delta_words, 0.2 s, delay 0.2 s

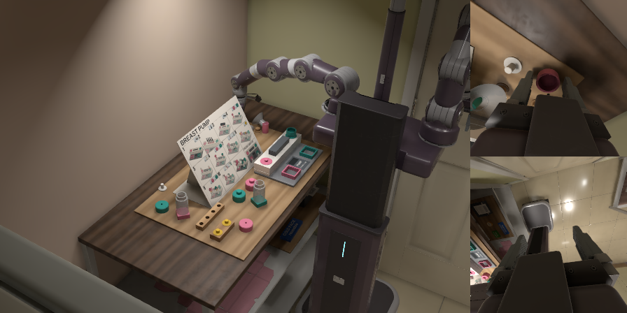R 847 1110 1769, 0 100 0, 84 0 -54, 94. L 19 1363 2177, 0 100 1, 15 -1 99, 60. Base. Camera 2250, 0 58 81, 100 0 0

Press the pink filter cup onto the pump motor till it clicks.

R right 0 L down 3 cw 1 close 40 B500500500
